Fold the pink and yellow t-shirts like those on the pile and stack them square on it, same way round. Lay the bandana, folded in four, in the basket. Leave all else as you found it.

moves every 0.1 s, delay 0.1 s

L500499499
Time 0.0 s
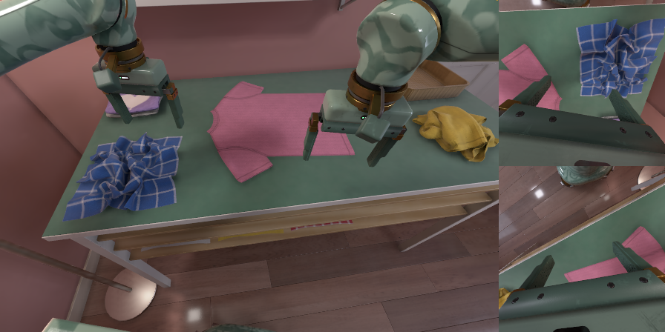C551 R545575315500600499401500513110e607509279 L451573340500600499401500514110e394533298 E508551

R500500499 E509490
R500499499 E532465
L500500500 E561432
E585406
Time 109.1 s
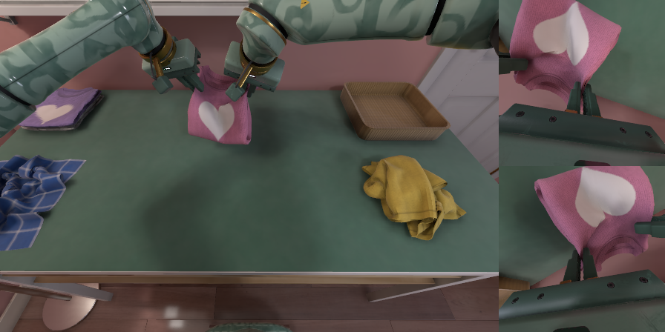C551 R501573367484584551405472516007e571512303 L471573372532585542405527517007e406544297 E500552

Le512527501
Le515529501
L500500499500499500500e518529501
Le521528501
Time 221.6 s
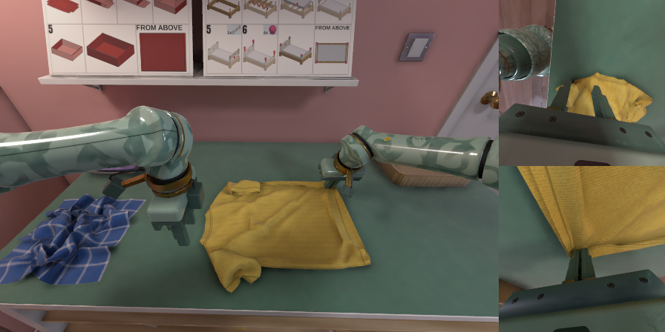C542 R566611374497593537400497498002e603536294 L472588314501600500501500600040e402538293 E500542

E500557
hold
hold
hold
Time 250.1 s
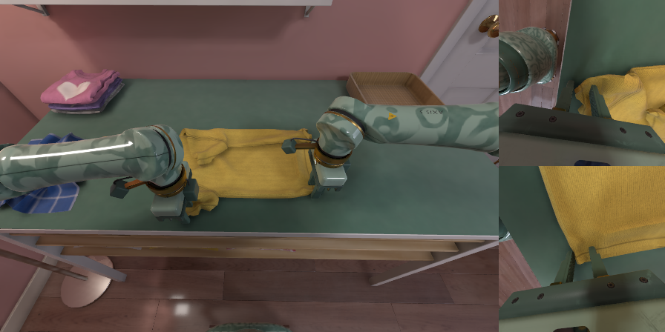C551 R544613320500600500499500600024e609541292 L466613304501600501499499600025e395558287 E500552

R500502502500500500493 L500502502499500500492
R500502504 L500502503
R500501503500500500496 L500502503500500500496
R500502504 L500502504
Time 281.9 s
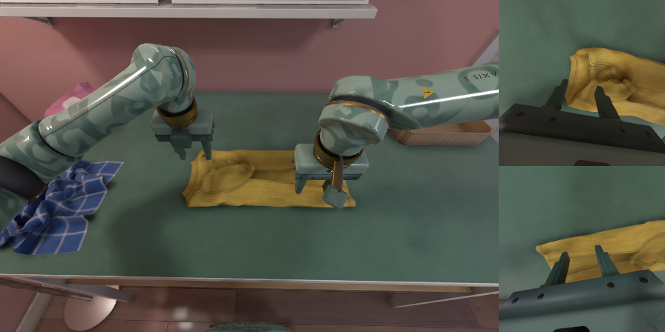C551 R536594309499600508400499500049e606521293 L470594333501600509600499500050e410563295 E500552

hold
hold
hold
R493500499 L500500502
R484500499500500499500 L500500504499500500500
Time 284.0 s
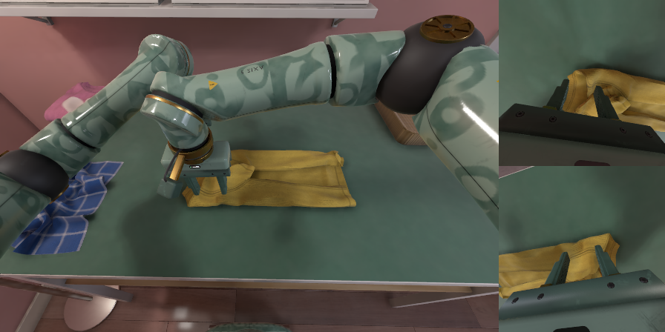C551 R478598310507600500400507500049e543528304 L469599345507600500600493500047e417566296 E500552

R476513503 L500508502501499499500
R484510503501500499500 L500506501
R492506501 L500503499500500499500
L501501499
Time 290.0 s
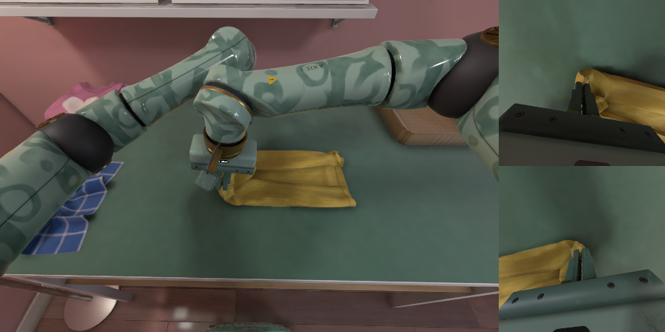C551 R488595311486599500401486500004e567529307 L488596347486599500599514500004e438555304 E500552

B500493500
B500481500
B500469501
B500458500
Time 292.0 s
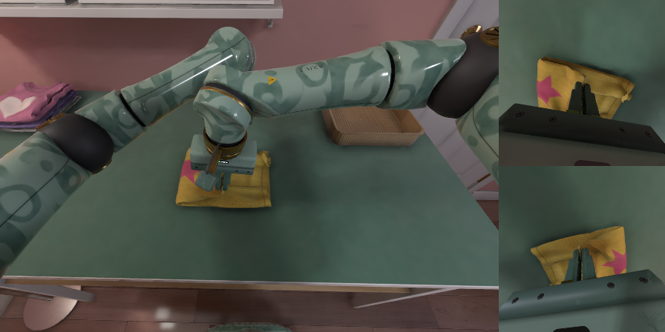C551 R488596311486599500401486500004e567529307 L488596347486599500599514500004e438555304 E500552

hold
R504500499500500501500 L504500499500500501500
R508502499500500503500 L508501500500500503500
R514504500500500505500 L514503500500500505500
R518505500500500506500 L517505500501500506500
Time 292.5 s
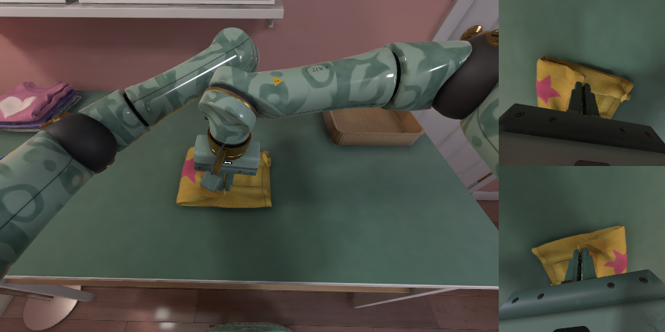C551 R490596311483599500401483500004e572531306 L490596347483599499599517500004e443554305 E500552

R519506500500500507500 L518506499501500507500
R518507499500500507500 L517506499500500507500
R517508499500500507500 L517507500500500507500
R516509500500500507500 L517509500501500507500
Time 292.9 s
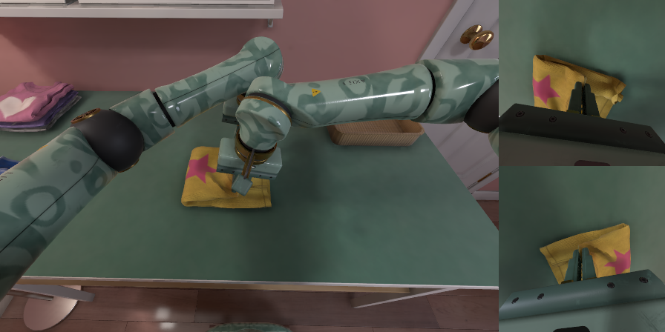C551 R498599311473596500404473500004e586536304 L498599347473596499596527500004e456552304 E500552

R516510500500500507500 L516510500501500507500
R515511500500500506500 L514510500500500507500
R511510499500500505500 L512509500501500506500
R508507499500500504500 L508507499501500504500
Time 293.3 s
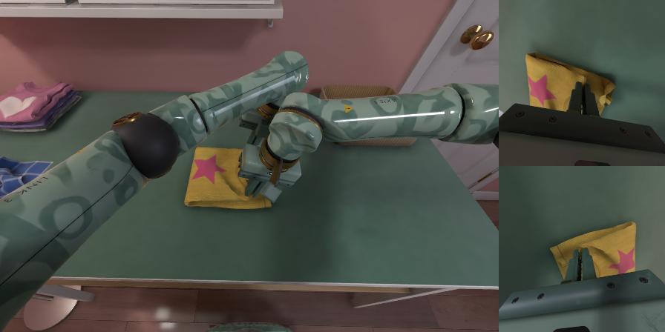C551 R504604311464593500407464500004e596541300 L504604347463593499593537500004e470552300 E500552

R504504499 L503503499
hold
hold
L500500500
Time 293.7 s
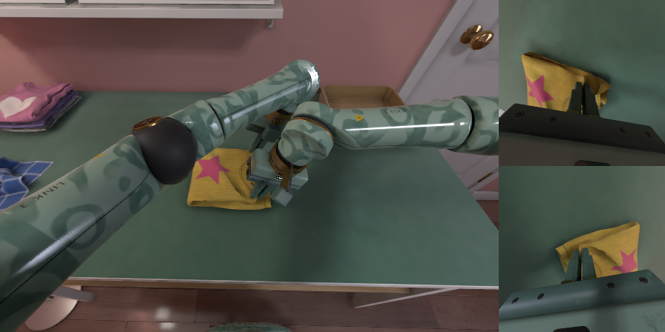C551 R506605311461592500408461500004e598543299 L506605347461592500592539500004e473552299 E500552

hold
hold
L500499499
hold
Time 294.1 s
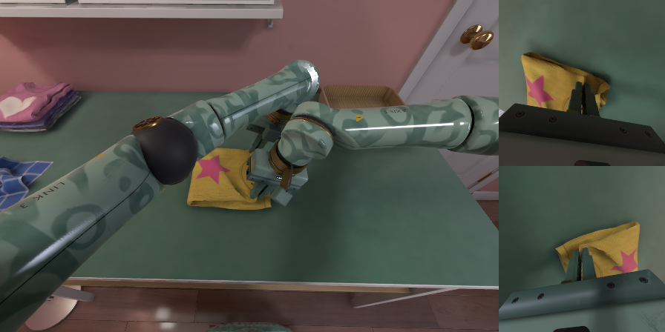C551 R506605311461592500408461500004e598543299 L506605347461592500592539500004e473552299 E500552

R500499500500500501520 L500499499500500501520
hold
hold
hold
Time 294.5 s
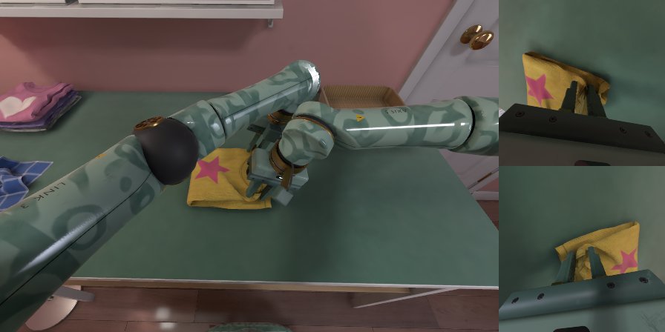C551 R506605311461592500408461500024e598543299 L506605347461592500592539500024e473552299 E500552

hold
L500500500
hold
hold
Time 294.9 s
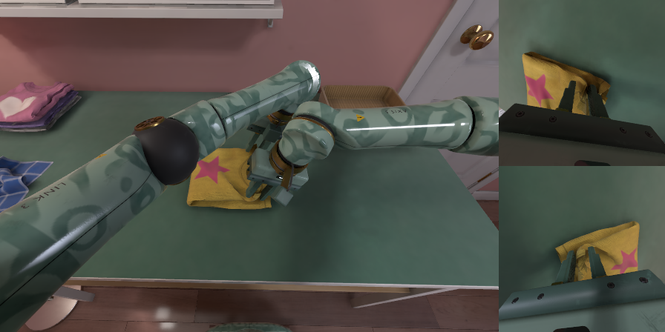C551 R506605311461592500408461500024e598543299 L506605347461592500592539500024e474552298 E500552

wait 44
R505501499501499498500 L505500499500501498500
R512503499501499495500 L512502500500501495500
R519502500500500492500 L520502500500500492500
R524501500500500489500 L525500500501500489503
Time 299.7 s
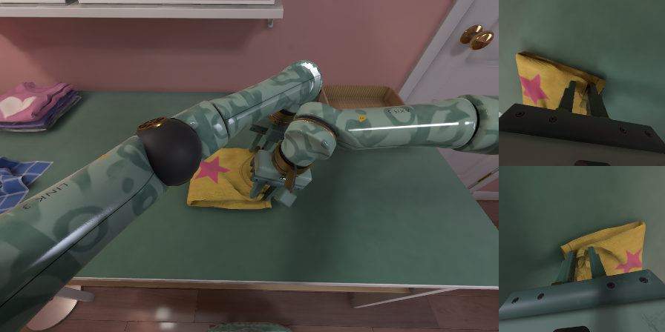C551 R511606311467594500406467500024e599541298 L511606347467594500594533500024e476551298 E500552

R524497499500500486500 L524497499501500486503
R521493499500500485505 L519493499500500485500
R516486499500500486500 L511486500500500487500
R514480498500500489504 L504480500500500489506
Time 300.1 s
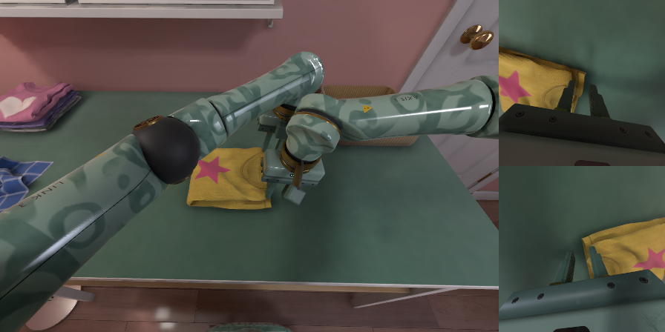C551 R520603311486599500401486499029e597532299 L519603347486599500599514500027e472551299 E500552

R514478496500500491500 L495479500500500491500
R515479494500500493503 L489480500500500493500
R516481494500500495500 L485481501500500495500
R516483494500500496500 L484482501499500496503
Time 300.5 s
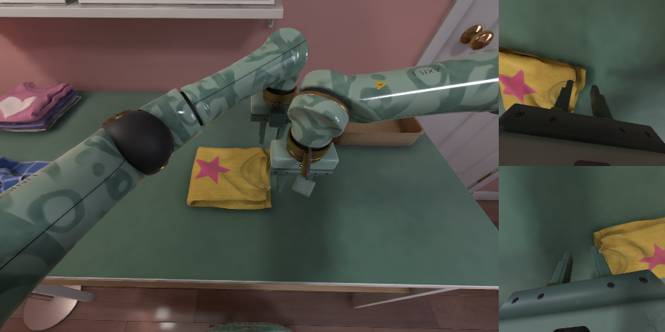C551 R527595310496600501400496499035e598524298 L515594347497600501600503500033e460551303 E500552

R513486495500500496500 L486486501499500497500
R509490496499500497500 L490490500
R505495497 L495494500500500499500
hold
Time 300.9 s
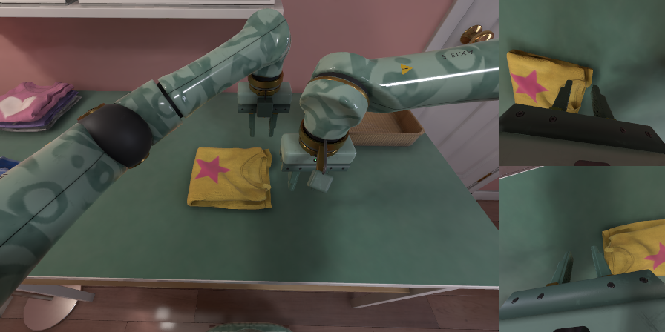C551 R531590308500600500400500500035e601520296 L511590348500600500600500500036e455550304 E500552

hold
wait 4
L501500499
hold
hold
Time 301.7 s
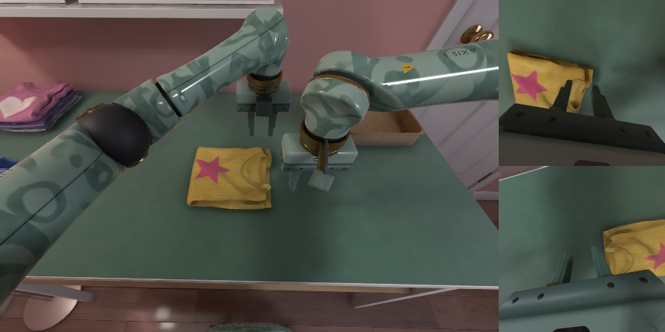C551 R531590308500600500400500499035e600520296 L511590348500600500600500500036e455551304 E500552

hold
R497499499501503500500 L499499501499497500500
R494499498502507500500 L498499502499493500500
R491500497502511500500 L497499502498489500500
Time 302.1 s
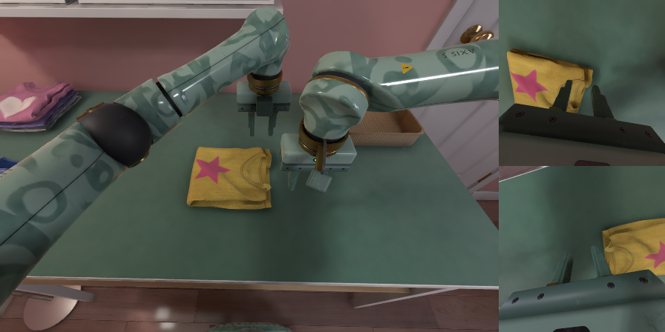C551 R529590308500600501400500504035e599520296 L511590348500600499600500505036e455550304 E500552

R489500496502513501503 L496500503497487501503
R488500496503515501500 L496500504497485501500
R488500496503515501500 L496500503498485501500
R487501497503515501500 L496500502498485500500
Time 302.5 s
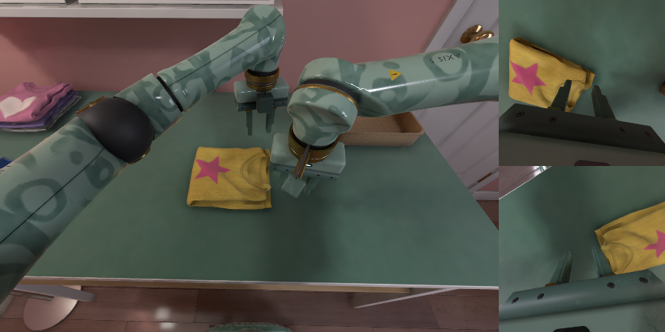C551 R525591306500600505403499525038e595521299 L509590350500600495597502526039e456548305 E500552

R488501497503515501500 L496500502497485500500
R488501498503515501500 L496501502497485500500
R489501498503515501500 L497501502498485501500
R489501498503515500500 L496501502498485501500
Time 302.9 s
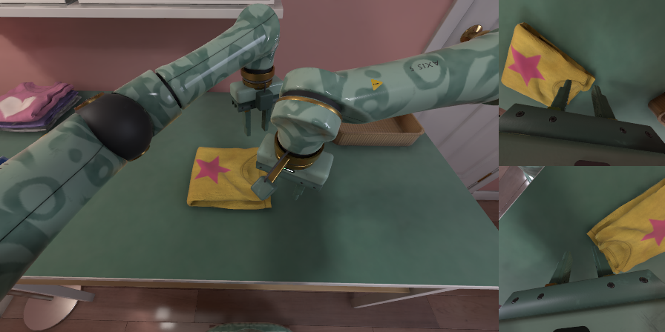C551 R519591306501600510413496549038e590522301 L507591351501600491587504549039e457546305 E500552

R489501498503515500503 L497501501497485500500
R490501499503515501500 L496501501497485500500
R490501499503515501500 L496501501497485501503
R491501499503515501500 L497501500497485501500
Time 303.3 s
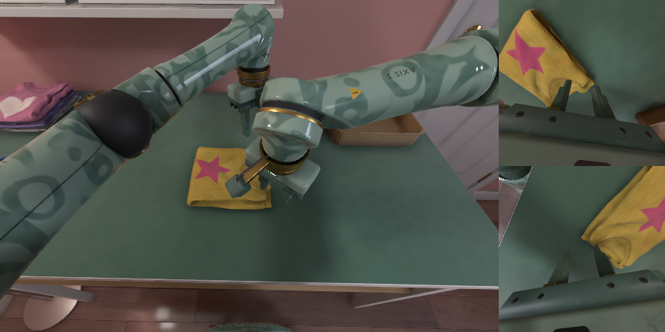C551 R515592305503599513425494565041e584523303 L506591352502599487575507565042e457545305 E500552

R491502499503515501500 L497501500498485500500
R491502500503515501500 L496501500498485500500
R491502500503515500500 L496502499497485500500
R490502500503514499500 L497503499497485499500
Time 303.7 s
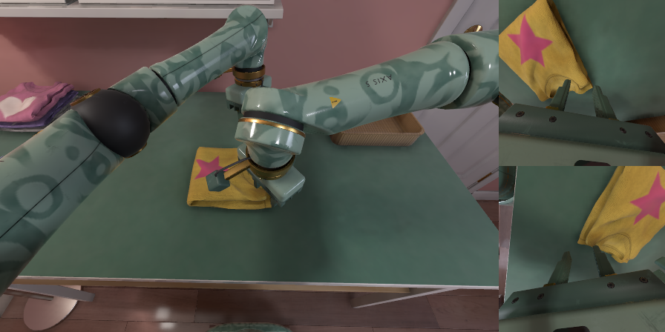C551 R511593305506598516442490581041e579525305 L504592352505599484558510580042e456545305 E500552

R489503500502514498500 L496504499498485498500
R489504501502515498500 L495504498499485497500
R489505502502515498500 L495505497499485497500
R490506503501515498500 L496506497498485497500
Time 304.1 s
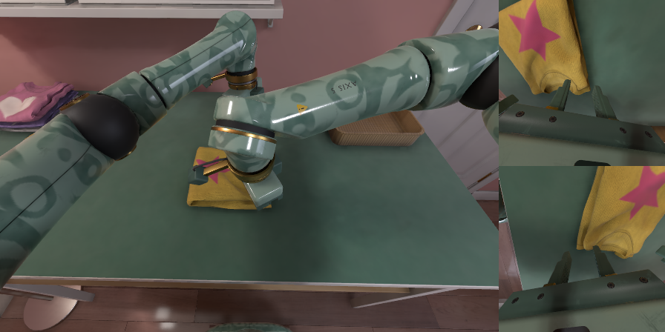C551 R507595306513598517460489591041e570526306 L503594351512598484539510591042e449548305 E500552

R490507503501515498503 L496507497498485497500
R490508504502515497500 L496507496499486497500
R491508505502515497500e482510501 L496507495499486498500
R492508506502515498500 L496508494498485498500
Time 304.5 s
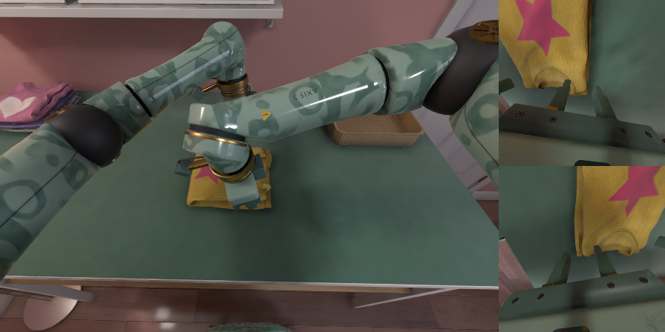C551 R503598308521597515482488598044e562529307 L501598350520597485519511598042e442552305 E500552

R493508507501514498500 L496508494498485497503
R494506506501511498500 L496507495499488497500
R495505504501508499500 L497505496499492498500
R498503502501505500500 L500502497499496499500
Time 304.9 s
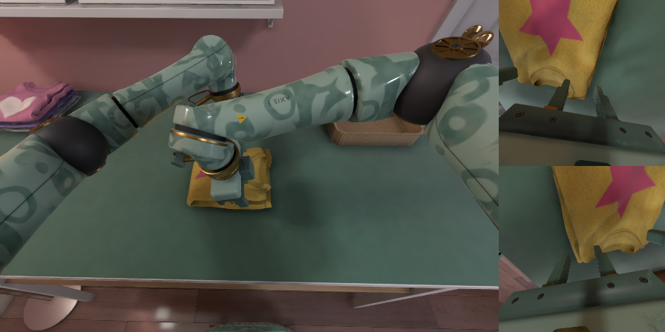C551 R500601311526596513499487599044e556532307 L500601348526596487501513599045e435556304 E500552

hold
hold
hold
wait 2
R500503499 L499504500
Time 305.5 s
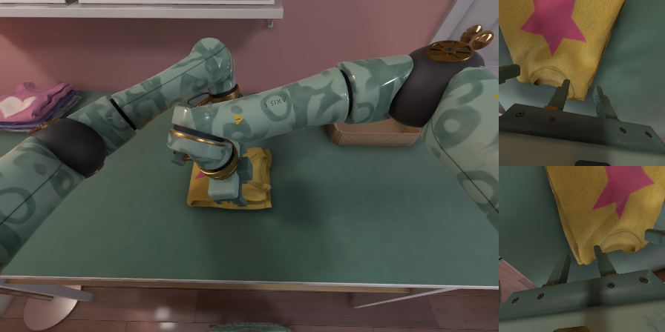C551 R500602311526596513500487599044e556532307 L500601348526596487500513599045e435556304 E500552

R500508499500500499503 L499509500
R499514500 L499514500
R498516500 L499516499501500500500
R499514499 L499515499
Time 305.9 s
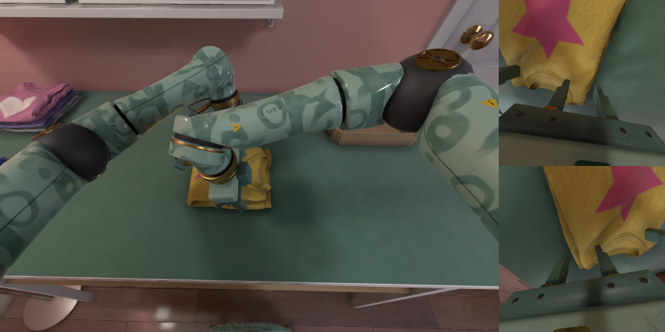C551 R499607311527596512500487599047e554535306 L499607348526596487500513599045e435560303 E500552

R500510499 L499511500
R500506499
L499501499
hold
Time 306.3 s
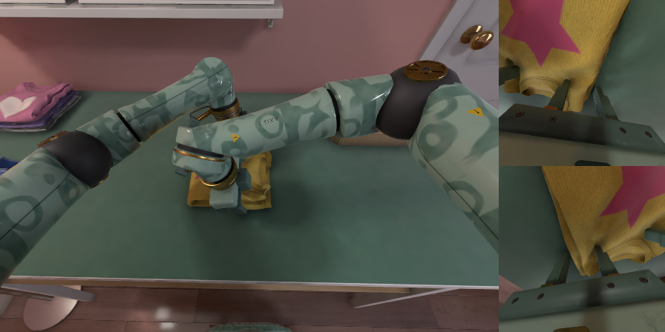C551 R499610311527596512500487599047e554537306 L499610348526596488500513599045e434561302 E500552

R500499499500499500500
hold
R500500500 L501500500
R501503500 L501503499
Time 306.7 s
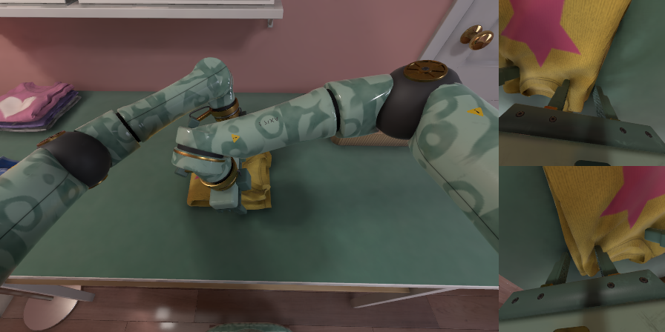C551 R499610311526596513499487599047e554537306 L499610348526596488500513599045e435561302 E500552

R501505500 L502506498
R501505500 L502506499
R501503500 L501505499
hold
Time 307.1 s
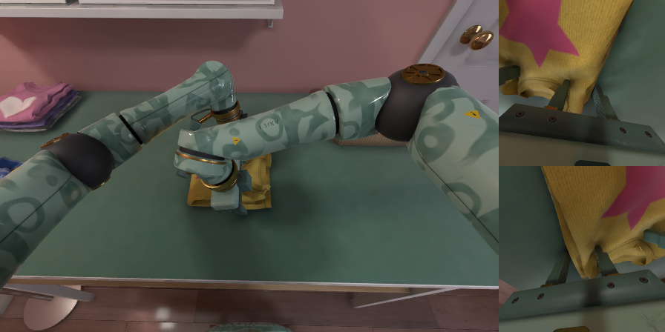C551 R499612311526596513499487599047e554538307 L499612348526596488500513599045e435562302 E500552

L501503500
R501502500
L500502499
hold
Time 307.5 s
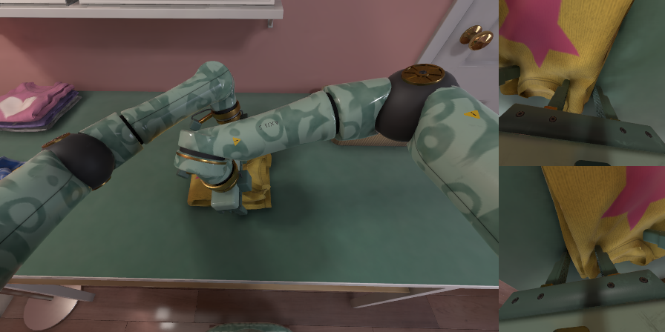C551 R499612311526596513499487599047e554538307 L499612348526596487500513599045e435562302 E500552

L501503500
hold
hold
hold
R501502501500500500491 L500503498500499500492
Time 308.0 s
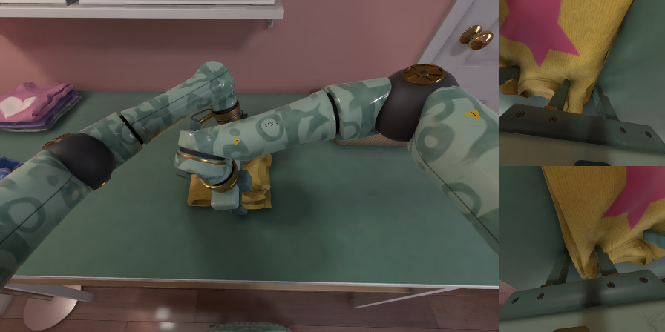C551 R499612311526596513499487599047e554538307 L499612348526596487500513599045e436562302 E500552

R501502503501500500500 L500503497499499500500
R501502505502501500491 L500503497498500500490
R501501505503501500500 L500502496497500500490
R501501504504500500490 L500502496496500500490
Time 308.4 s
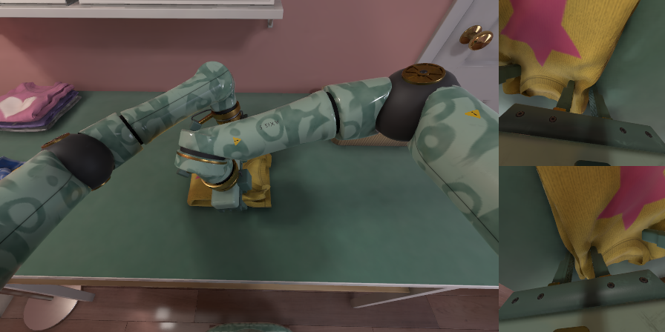C551 R499612313526595515500484599031e554538307 L500611347526595485500516599027e436562302 E500552

R501501505505500499500 L500503495495500500500
R501502504506500499490 L500503495494500500493
R501501505508500500490 L500502495492500500500
R501501504507500500494 L500503496493500500494
